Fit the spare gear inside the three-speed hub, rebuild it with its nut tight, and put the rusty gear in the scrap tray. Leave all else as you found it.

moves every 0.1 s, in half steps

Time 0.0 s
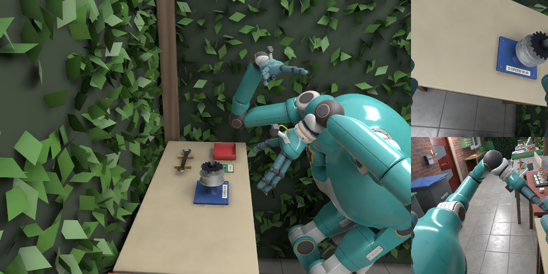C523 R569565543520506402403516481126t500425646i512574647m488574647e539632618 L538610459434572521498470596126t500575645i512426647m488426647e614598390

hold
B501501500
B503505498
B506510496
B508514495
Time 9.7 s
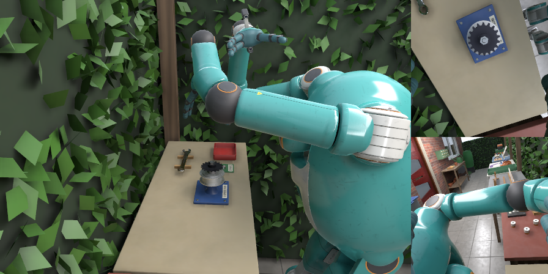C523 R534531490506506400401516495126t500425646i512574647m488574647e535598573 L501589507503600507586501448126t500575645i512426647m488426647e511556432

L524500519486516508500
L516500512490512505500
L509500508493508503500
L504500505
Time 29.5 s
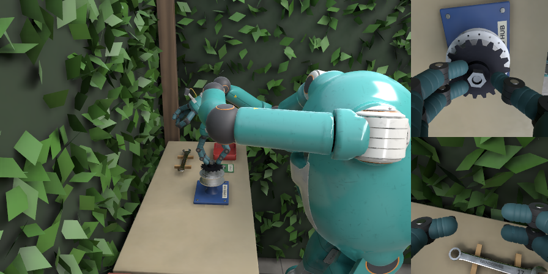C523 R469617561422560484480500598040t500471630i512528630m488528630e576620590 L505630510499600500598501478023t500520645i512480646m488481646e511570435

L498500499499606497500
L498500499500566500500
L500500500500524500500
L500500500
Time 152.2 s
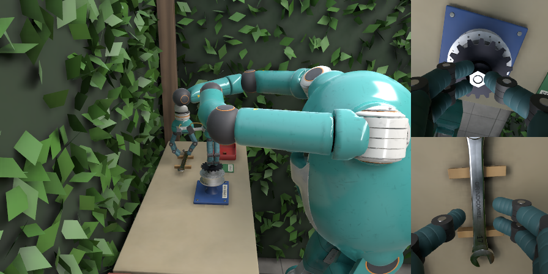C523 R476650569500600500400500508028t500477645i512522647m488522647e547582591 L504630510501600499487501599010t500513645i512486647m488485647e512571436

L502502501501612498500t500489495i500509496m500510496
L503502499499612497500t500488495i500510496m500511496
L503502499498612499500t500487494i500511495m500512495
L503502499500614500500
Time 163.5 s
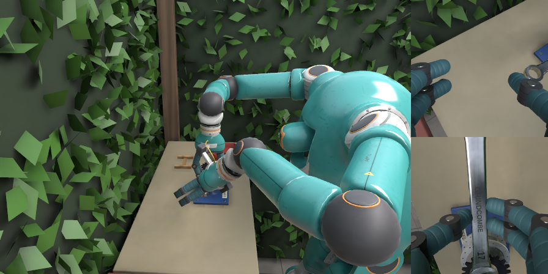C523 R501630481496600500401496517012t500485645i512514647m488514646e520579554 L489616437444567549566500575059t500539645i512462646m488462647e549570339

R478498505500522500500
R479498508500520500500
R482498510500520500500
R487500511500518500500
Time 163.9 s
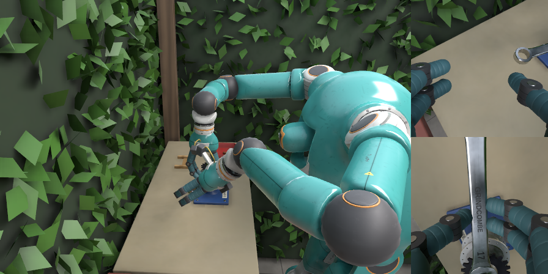C523 R496630483497600501406497534012t500485645i512514647m488514646e520579554 L489616437444567549566500575059t500539645i512462646m488462647e549570339

R493500512500512500500
R495500511500506500500
R499498509500504500500
R501498510
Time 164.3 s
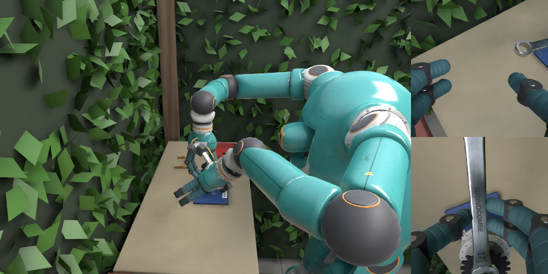C523 R495630485497600501408497539012t500485645i512514646m488514646e520579556 L489616437444567549566500575059t500539645i512462646m488462647e549570339

R502498508
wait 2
R500500500
hold
R499500502500502500500t500519491i500485494m500485493
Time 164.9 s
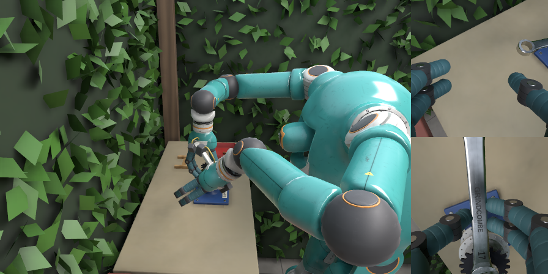C523 R495630486497600501408497539012t500485645i512514646m488514646e521579557 L489616437444567549566500575059t500539645i512462646m488462647e549570339

R491500504500510500500t500520491i500484494m500484493
R484500507500520500500t500521490m500483493
R480498509500526500500
R478498510500528500500
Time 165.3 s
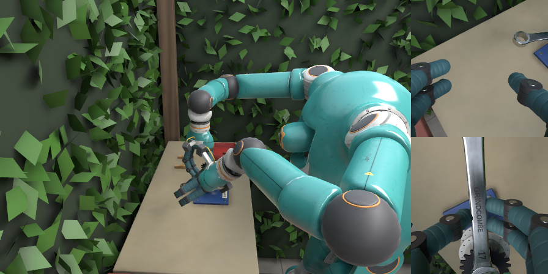C523 R493630488497600501414497550012t500485645i512513647m488514646e521579557 L489616437444567549566500575059t500539645i512462646m488462647e549570339

R478498513500530500500i500484493
R477500514500532500500
R478500517502532501500
R477500519502534501500
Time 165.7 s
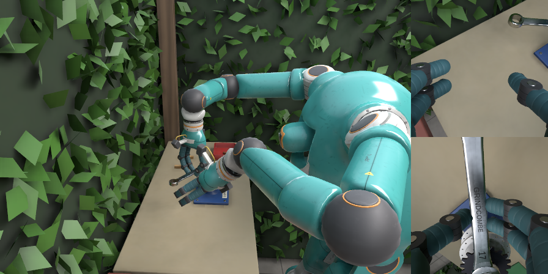C523 R489630490497600502426497567012t500485645i512513646m488514646e521578557 L489616437444567549566500575059t500539645i512462646m488462647e549570339

R478498522500534500500
R478500524500536500500
R480500525500536500500
R483500525500534500500
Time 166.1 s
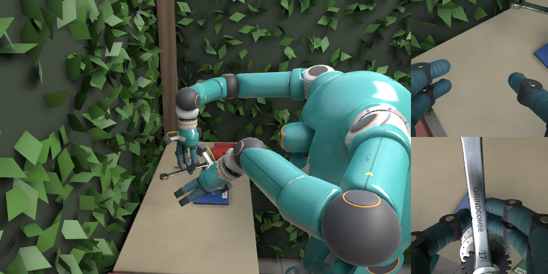C523 R484630496498600503449497586012t500485645i512513646m488514646e522578559 L489616437444567549566500575059t500539645i512462646m488462647e549570339

R484500526500532500500
R486500527502532501500
R489498526502530501500
R491498527500530500500
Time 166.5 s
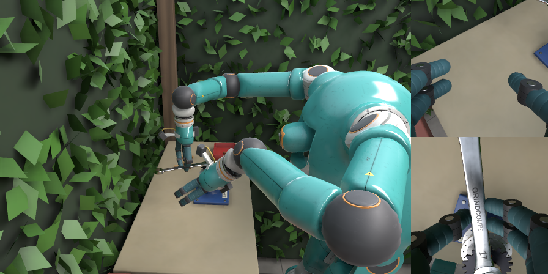C523 R481630501498600503470497595012t500484645i512513646m488514646e523578562 L489616437444567549566500575059t500539645i512462646m488462647e549570339

R491500527501528498500i500486494
R493500526503524499500
R496500519502516501500
hold
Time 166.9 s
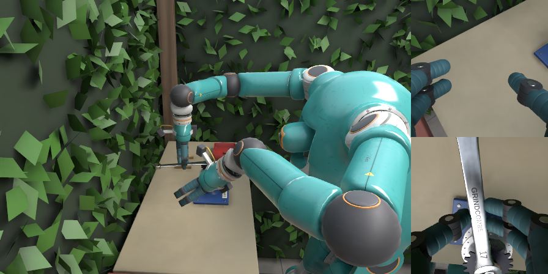C523 R480630504499600503487497599012t500484645i512512646m488514646e524578564 L489616437444567549566500575059t500539645i512462646m488462647e549570339

hold
R499500513501508498500
R496500521501516498500
R497502528503524499500
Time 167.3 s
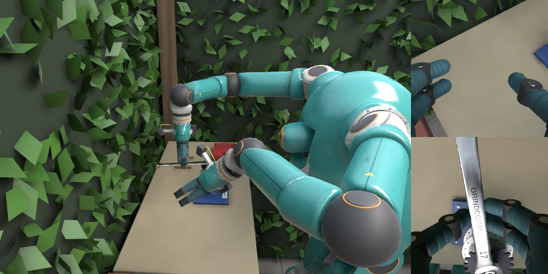C523 R480630506499600503493497600012t500484645i512512646m488513646e524578564 L489616436444567549566500575059t500539645i512462646m488462647e549570339

R497500531502528501500
R501500533500530500500i500488495m500484493
R501500533501530498500
R502502532503528499500
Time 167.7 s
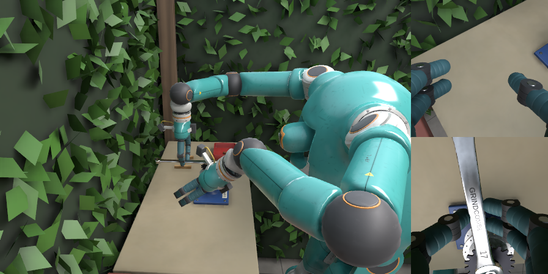C523 R479630511500600502514498599012t500483646i512511646m488513646e526578568 L489616436444567549566500575059t500539645i512462646m488462647e549570339

R504502528503522499500
hold
Rt500523489i500490496m500485493
hold
R503500511503502499500
hold
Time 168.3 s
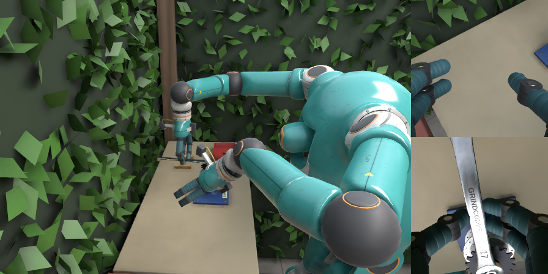C523 R480630513500600503523497597012t500483646i512510646m488513646e527578569 L489616436444567549566500575059t500539645i512462646m488462647e549570339

hold
R504502516501506498500
R504502521501512498500
R506502525503518499500
R507500527504520498500
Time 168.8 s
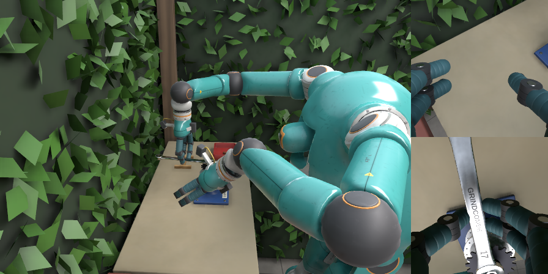C523 R480630514500600502530498595012t500482646i512510646m488513646e528579571 L489616436444567549566500575059t500539645i512462646m488462647e549570339

R508500526504518498500
R507502523503514499500i500492497
R507502519503508499500
hold
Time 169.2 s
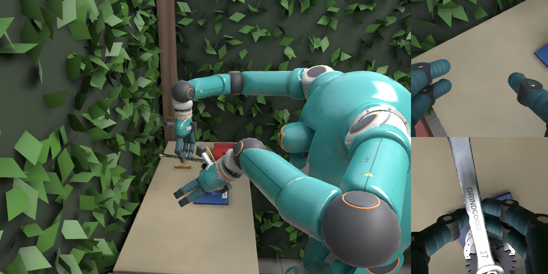C523 R481630517500600503539498592012t500482646i512510646m488512646e529579572 L489616436444567549566500575059t500539645i512462646m488462647e549570339

R504502512502498497500
R502502508501494498500
R502500504503492499500
R501500498503488499500
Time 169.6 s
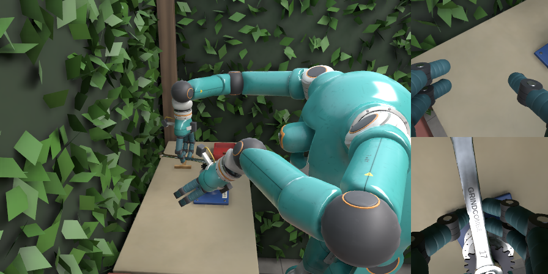C523 R480630516500600503536497593012t500482646i512510646m488512646e529579572 L489616437444567549566500575059t500539645i512462646m488462647e549570339

R500500496501486498500
R500500493501486498500
R500500493501488498500t500524489i500489496
R500500493500490500500
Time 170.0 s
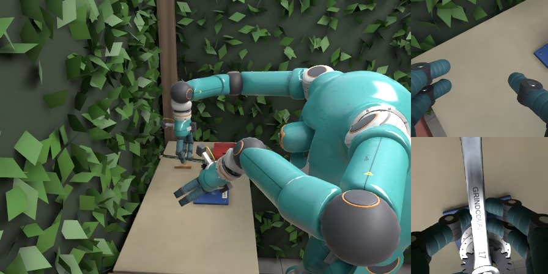C523 R480630515501600504528496596012t500484645i512513647m488513646e527578570 L489616437444567549566500575059t500539645i512462646m488462647e549570339

Rt500522489i500487494
hold
hold
hold
R502500501500502500500
